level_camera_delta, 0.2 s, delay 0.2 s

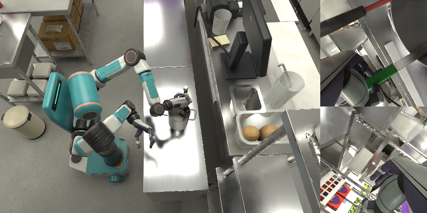R -103 1061 334, -2 13 -99, 100 6 -1, 44, tips 15 18 122, 22 77 123, 4 77 123, -12 77 119, -28 79 107. L 123 1097 661, 36 21 91, -93 0 37, 1, tips 18 -32 105, 18 -63 105, 7 -33 70, -8 -29 64, -17 -31 56. Camera 1358, -2 88 47, 100 2 0

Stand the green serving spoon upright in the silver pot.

R500500500500500500499t500500500m500500500r500500500l500500500 L496500503498499498499t500492494i501507497m500500500r500500499l501500501
